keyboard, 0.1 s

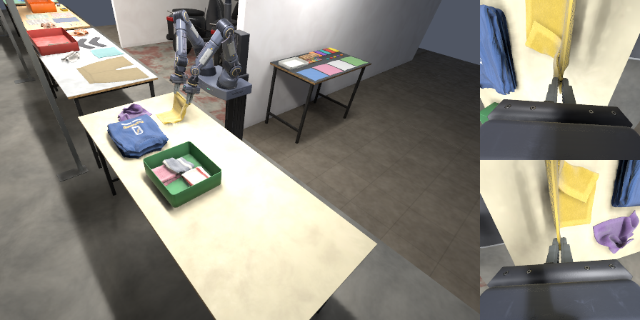R -403 894 1792, -22 96 -18, -74 -29 -61, 4. L -289 892 1649, -22 96 -18, 74 29 60, 8. Base. Camera 1045, 5 64 76, 100 -8 0

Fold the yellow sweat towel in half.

R> d5 f7 w4 x4 L> d6 f7 w4 x2
